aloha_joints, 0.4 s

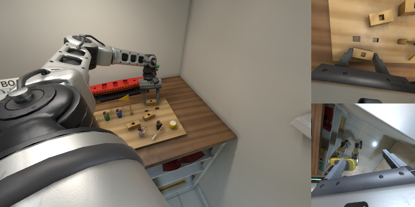R joints -9 134 49 115 -36 96 -145, 280 -210 404, 0 0 -100, 30 -95 0, 110. L joints 92 74 -115 74 -70 77 54, 393 484 47, -13 -22 -97, -86 50 0, 60. Torso joints 480. Base. Head 52 42. Camera 92 66 480, 46 59 -66, 78 -62 0
[1.612, 1.287, -1.999, 1.283, -1.215, 1.350, 0.946, 0.54, -0.150, 2.333, 0.862, 2.014, -0.624, 1.681, -2.536, 1.00, 0.480, 0.000, 0.000, 0.000, 0.900, 0.726]

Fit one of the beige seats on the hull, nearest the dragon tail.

[1.626, 1.294, -1.993, 1.292, -1.222, 1.366, 0.953, 0.43, -0.150, 2.333, 0.862, 2.015, -0.624, 1.681, -2.536, 1.00, 0.480, 0.000, 0.000, 0.000, 0.900, 0.726]
